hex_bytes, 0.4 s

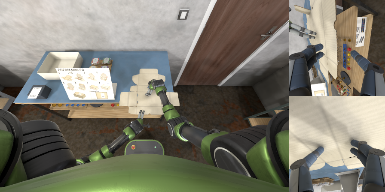R 34 874 525, -37 93 2, -18 -5 -98, 68, tips 0 -42 145, 12 42 147, -12 42 147. L -22 882 280, 17 59 79, -13 81 -57, 70, tips 0 45 146, 12 -42 147, -12 -42 147. Base. Head 0 62. Camera 1696, 0 88 47, 100 0 0

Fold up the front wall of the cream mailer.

8008008008008008006198007F17FD8008008008008008008037F481E80080080071B800800800800800800800800800800800800800800
